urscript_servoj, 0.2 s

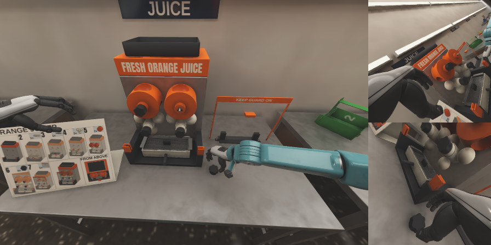R joints 81 44 -100 108 42 -46 50, 501 -126 68, 0 0 -100, 84 55 0, 55, tips 15 12 124, 24 82 125, 7 82 125. L joints 121 103 -104 108 137 -41 -52, 462 410 344, 45 -35 -82, -65 50 -57, 54, tips 15 -13 125, 23 -81 125, 6 -81 126. Torso joints 277. Base. Head 3 39. Camera 165 4 592, 77 4 -63, 5 -100 0
servoj([1.4172, 0.7762, -1.7375, 1.8936, 0.7337, -0.7959, 0.8651]) # right
rq_move(108) # right
set_thumb([0.015, 0.012, 0.124]) # right
set_index([0.024, 0.082, 0.125]) # right
set_middle([0.007, 0.082, 0.125]) # right
servoj([2.1170, 1.8013, -1.8228, 1.8937, 2.3892, -0.7228, -0.9128]) # left
rq_move(113) # left
set_thumb([0.015, -0.013, 0.125]) # left
set_index([0.023, -0.081, 0.125]) # left
set_middle([0.006, -0.081, 0.126]) # left
set_torso([0.277])
set_base([0.000, 0.000, 0.0000])
set_head([0.0483, 0.6873])

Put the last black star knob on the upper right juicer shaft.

servoj([1.3845, 0.7577, -1.7676, 1.8511, 0.6779, -0.7527, 0.8954]) # right
rq_move(107) # right
set_thumb([0.015, 0.011, 0.124]) # right
set_middle([0.007, 0.082, 0.126]) # right
servoj([2.1176, 1.8015, -1.8213, 1.8935, 2.3888, -0.7241, -0.9114]) # left
rq_move(112) # left
set_thumb([0.015, -0.012, 0.124]) # left
set_base([0.000, 0.000, -0.0003])
set_head([0.0463, 0.6873])
